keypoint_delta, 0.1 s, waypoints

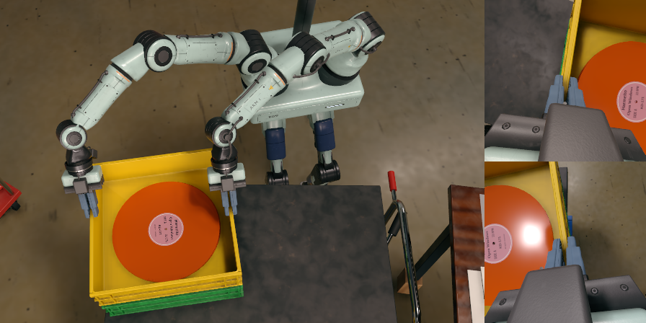R -434 1255 567, 8 81 -58, -99 0 -15, 10. L -61 1257 572, 8 82 -57, -99 0 -14, 10. Camera 1466, -2 87 50, 100 2 0

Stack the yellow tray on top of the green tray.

R501506500489500498508500501 L501506499509498499490498496
